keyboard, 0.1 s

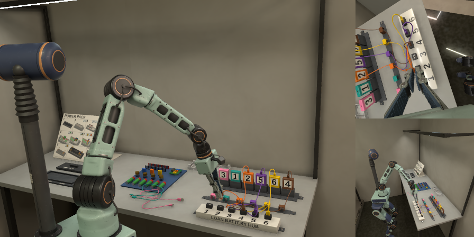R 132 684 1339, 30 95 6, -48 21 -85, 6. Base. Camera 1644, -2 26 97, 100 6 0

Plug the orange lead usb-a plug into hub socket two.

> x6
